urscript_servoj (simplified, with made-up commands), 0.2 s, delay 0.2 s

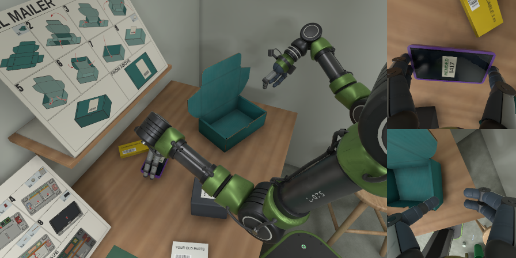R joints 12 18 97 57 -107 87, 597 -203 131, 25 23 -94, 13 -97 -20, 42, tips 0 -30 129, 12 29 131, -12 29 131. L joints 17 12 93 34 -80 109, 604 322 49, 17 11 -98, 62 -78 2, 126, tips 0 80 143, 12 -80 143, -12 -80 143. Torso joints 578. Camera 62 541 740, 59 -41 -70, -58 -82 -1
right: servoj([0.2140, 0.3066, 1.6849, 0.9993, -1.8724, 1.5230])
right: rq_move(171)
right: set_thumb([0.000, -0.030, 0.129])
right: set_index([0.012, 0.029, 0.131])
right: set_middle([-0.012, 0.029, 0.131])
left: servoj([0.2911, 0.2180, 1.6272, 0.5990, -1.3930, 1.9068])
left: rq_move(0)
left: set_thumb([0.000, 0.080, 0.143])
left: set_index([0.012, -0.080, 0.143])
left: set_middle([-0.012, -0.080, 0.143])
set_torso([0.578])

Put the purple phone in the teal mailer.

right: servoj([0.2150, 0.3055, 1.6859, 1.0002, -1.8726, 1.5222])
right: set_thumb([0.000, -0.031, 0.130])
right: set_middle([-0.012, 0.029, 0.130])
left: servoj([0.2109, 0.1953, 1.7253, 0.6124, -1.4909, 1.9567])
left: set_thumb([0.000, 0.063, 0.149])
left: set_index([0.012, -0.067, 0.148])
left: set_middle([-0.012, -0.066, 0.149])
